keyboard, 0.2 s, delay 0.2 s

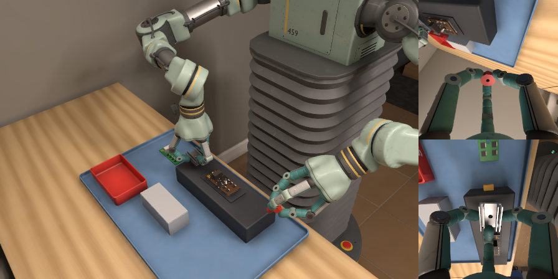R -62 641 725, 0 100 -1, 100 0 9, 29, tips 0 -23 134, 24 18 134, -12 8 128. L 118 572 497, -78 62 -5, 58 70 -41, 21, tips 0 17 146, 16 -9 146, -16 -12 147. Base. Camera 725, -3 62 78, 100 4 0

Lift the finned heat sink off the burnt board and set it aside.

R> f10 w1 x15 thumb 0 -2 1 index 0 6 3 middle 0 -1 0 L> x16
